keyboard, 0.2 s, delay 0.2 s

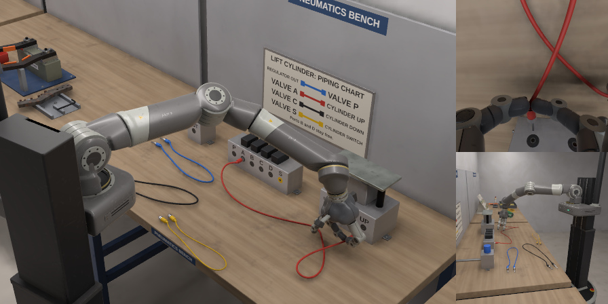R 363 1359 1592, 23 97 2, -59 12 80, 1, tips 0 -16 159, 30 112 167, 0 9 161, -30 112 167. Base. Camera 1401, 0 54 84, 100 0 0

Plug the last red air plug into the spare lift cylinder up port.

> d5 r1 w4 l1 x1
